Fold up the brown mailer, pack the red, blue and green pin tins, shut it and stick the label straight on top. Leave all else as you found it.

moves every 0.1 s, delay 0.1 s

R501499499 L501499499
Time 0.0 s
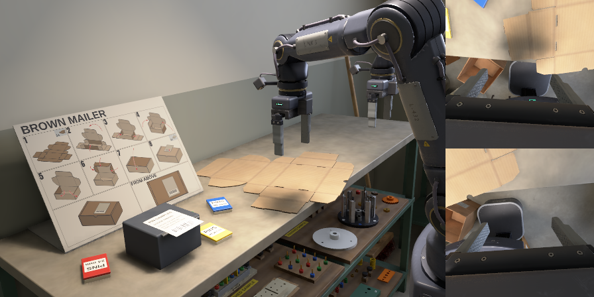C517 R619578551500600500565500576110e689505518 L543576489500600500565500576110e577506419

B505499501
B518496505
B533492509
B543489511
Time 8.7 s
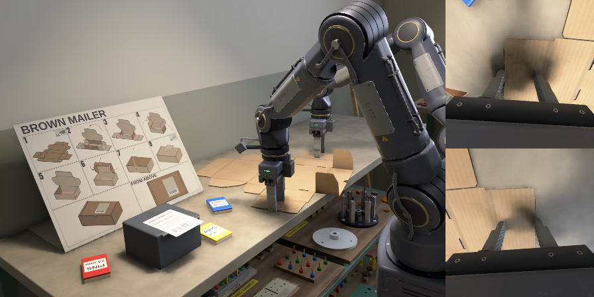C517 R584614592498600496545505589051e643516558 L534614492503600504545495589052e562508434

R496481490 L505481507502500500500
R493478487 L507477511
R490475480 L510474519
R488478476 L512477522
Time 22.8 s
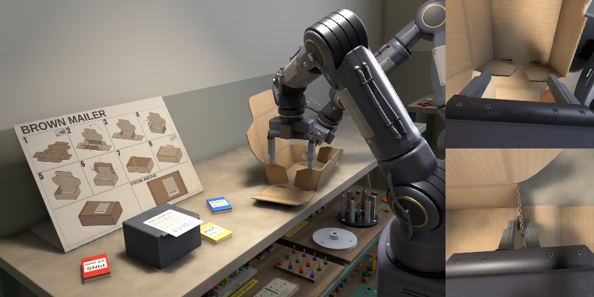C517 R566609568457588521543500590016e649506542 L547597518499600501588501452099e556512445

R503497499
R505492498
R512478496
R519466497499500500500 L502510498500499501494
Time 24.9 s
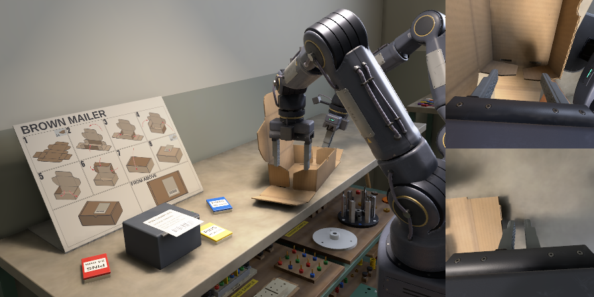C517 R591612603471595504547511587016e655512555 L547598518499600500588501452075e556512445

R494497488488500506500 L503511498499500499500
R494485489486500508500
R495474491486500509514
R495479490486500509500
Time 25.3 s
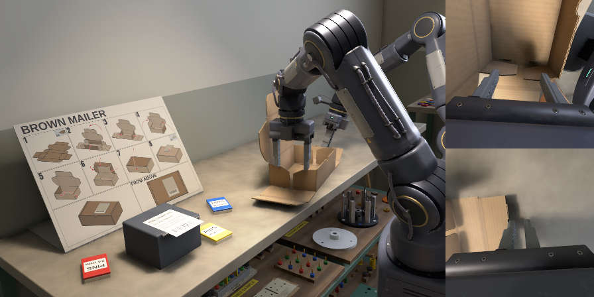C517 R589607599461591487545531584015e658514557 L548598518500600500588500452068e556512445

R495493490487501509530
R490502485488502510500
R485502478490502511539
R482491474492503512500
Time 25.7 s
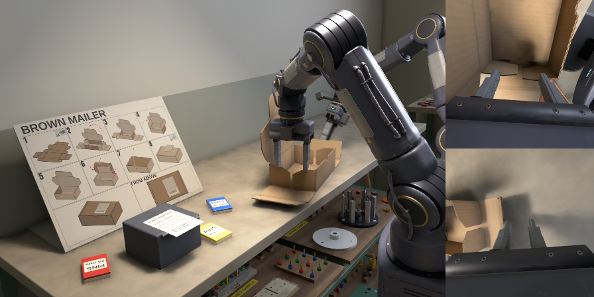C517 R586606594451583474542549576042e659516560 L548598518500600500588500452068e556512445

R482478475494504512515
R480479472496505511500
R476487468498506510495
R473497462504507507500
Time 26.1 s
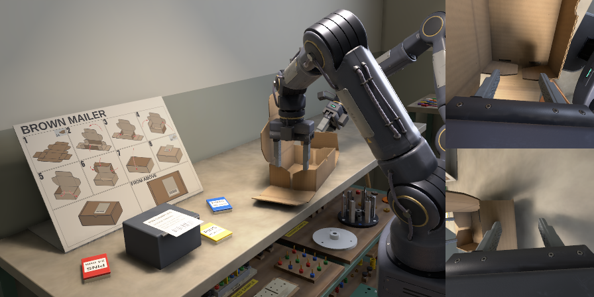C517 R578599584436571471537561570064e664513556 L548598518500600500588500452068e556512446

R472501460511507505483
R476499464515506501500
R481496471516504498485
R486498482517502495500
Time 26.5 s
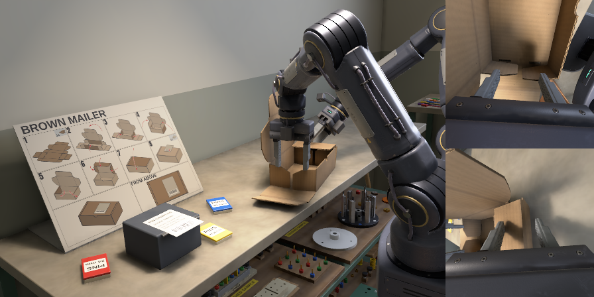C517 R568599569431571488541552575046e665508548 L548598518500600500588500452068e556512446

R491506492516501493492
R497514499515500491500
R499521500516500490500
R500524501516500490500
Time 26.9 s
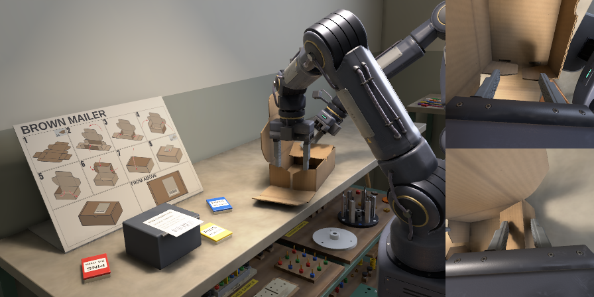C517 R565603566440579509546526585038e657506542 L548598518500600500588500452068e556512446

R500520500516500491500
R500515499514500492500
R500512499512500494487
R502507502507500496500
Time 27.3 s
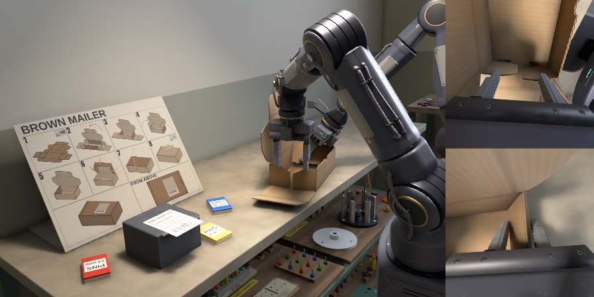C517 R565609565448582524548505588038e643503529 L548598518500600500588500452068e556512446

R503503505503500498474
R504502507
R504501507500500501490
R502501503500500501492
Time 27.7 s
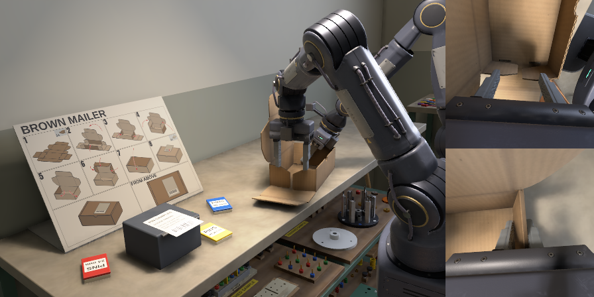C517 R566610568450582527547500588016e642504529 L548598518500600500588500452068e556512445

hold
hold
R501500502500501501491
hold
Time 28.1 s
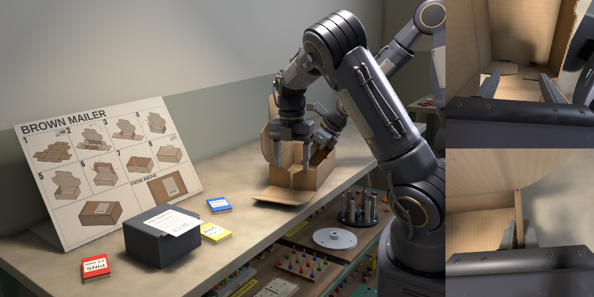C517 R566610568450582527548500588012e643504529 L548598518500600500588500452068e556512445

hold
R500500501501500500495
hold
R500500500
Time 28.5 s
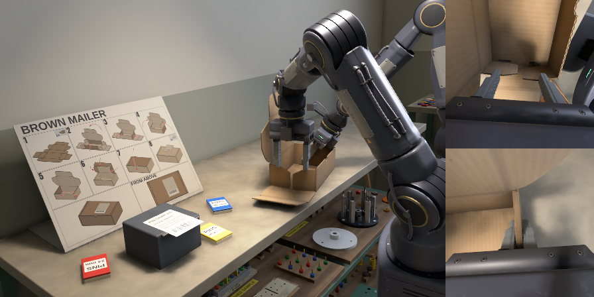C517 R566610568450582527547500588009e643504529 L548598518500600500588500452068e556512445

hold
hold
hold
hold
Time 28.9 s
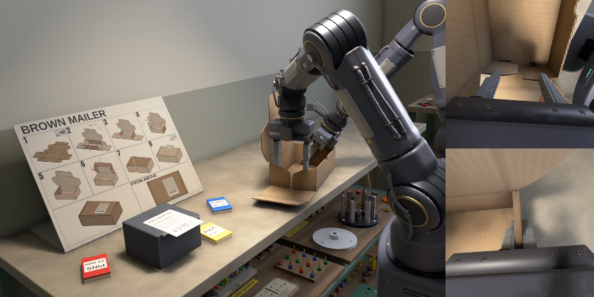C517 R566610568450582527547500588009e643504529 L548598518500600500588500452068e556512445

hold
hold
R500505500
R500510500
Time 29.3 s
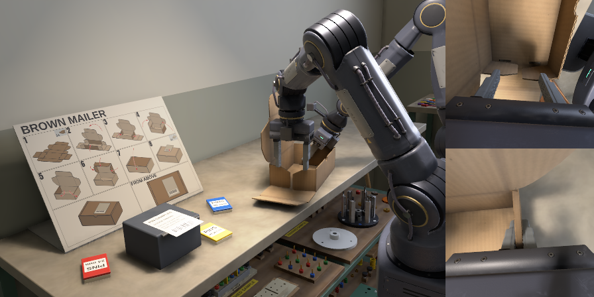C517 R566610568450582527547500588008e642504529 L548598518500600500588500452068e556512446

R500515500
R500519500
R500519500500501500504
hold
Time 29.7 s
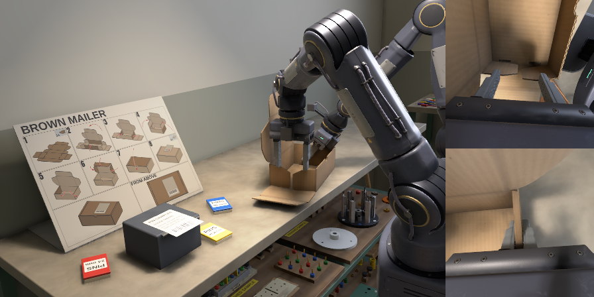C517 R566611568449581528547500588009e641504529 L548598518500600500588500452068e556512446

R501514500
R501510500
R501509500
hold
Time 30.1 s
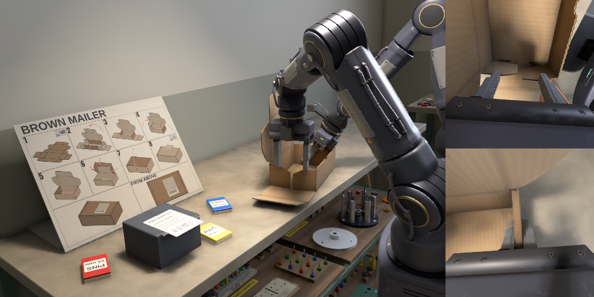C517 R566611568449582528548500588009e642504529 L548598518500600500588500452068e556512446

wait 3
R499507500500499500490
R497506500
R497507500
R497508500
R497512500
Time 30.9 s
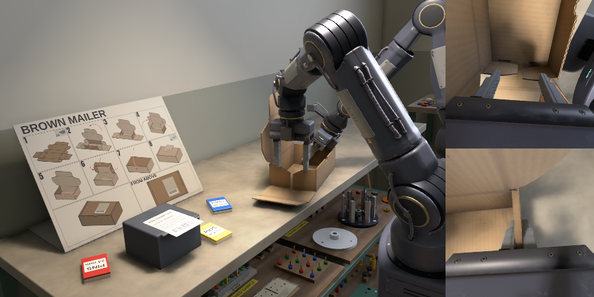C517 R566611568449582528547500588009e642504529 L548598518500600500588500452068e556512446

R497517500
hold
hold
R499501501500500500500 L499501501500500500500
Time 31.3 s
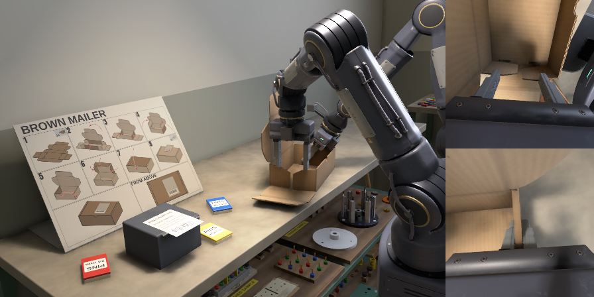C517 R566611568449582528547500588009e641504529 L548598518500600500588500452068e556512446

hold
hold
hold
hold
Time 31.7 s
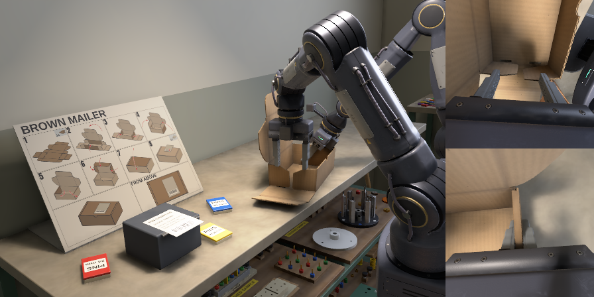C517 R566611569449582527547500588009e642504529 L547598519500600500588500452069e556512445

R500502500500500500507
R500504499 L501502499
R500506499
R500509499
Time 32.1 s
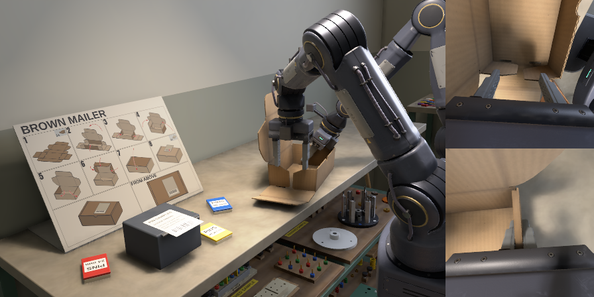C517 R566611569449582527547500588009e642504530 L547598518500600500588500452069e556512446

R501513499
R501517499
R501517499500500500507
R501514500
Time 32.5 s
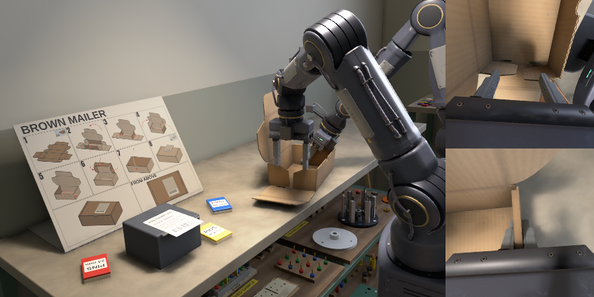C517 R566612568451583527547500588010e641504530 L547598518500600500588500452068e556512446

R500510500
R500507500
R500506500
hold
hold
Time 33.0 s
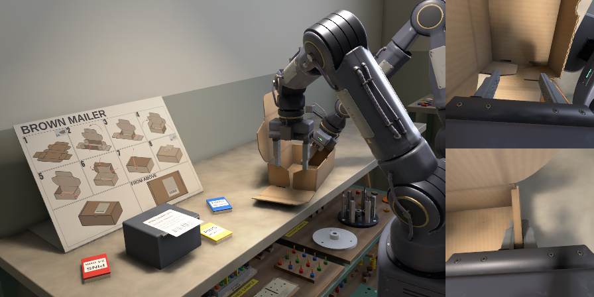C517 R566612568451583526547500588009e641504530 L547598518500600500588500452068e556512445

L501493496501492500460
L502484493503485500460
L503485493504481500460
L502493495504481500500
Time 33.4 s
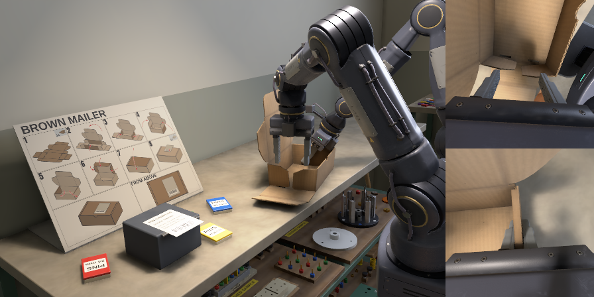C517 R566612568451583526547500588009e641504530 L548594516500600504595502467057e559510441

L500498496504480499467
L499499495504480499500
L500500495504481500500
L500500495504482500500
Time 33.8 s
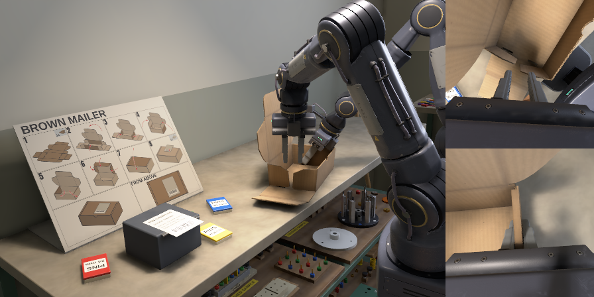C517 R566612568451583526547500588009e641504530 L548593514498600509600502496028e562508437

L500500496504482500500
L500500496504481499500
L499500495504481499500
L499500495504481500500
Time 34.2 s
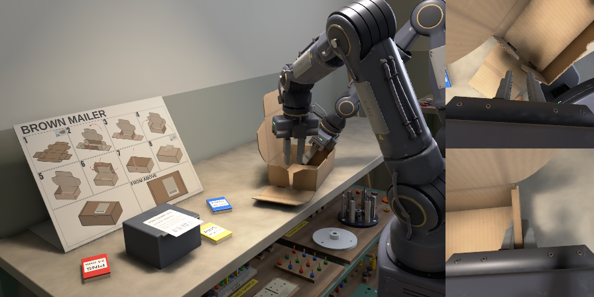C517 R566612568451583526547500588009e641504530 L547593512495599515596500526024e564507433

L499500495504481500500
L500500495503482500500
L500500495504481500500
L500501496504481500492
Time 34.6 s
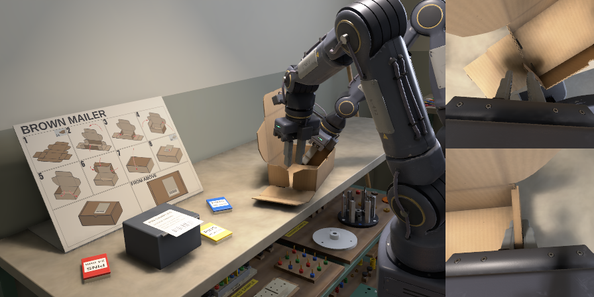C517 R566612568451583526547500588009e641504530 L547593510491598518586498551024e567505430

L501501495504481500500
L501501494503481500500
L501501493501481502500
L501502493500481503500
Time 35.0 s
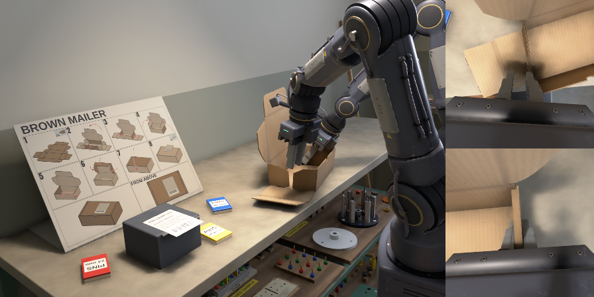C517 R566612568451583526547500588009e641504530 L547594508484597518569498572016e570504428

L502503492500481503500
L502506493500481503500
L500514496500484502500
L498523500500489502500
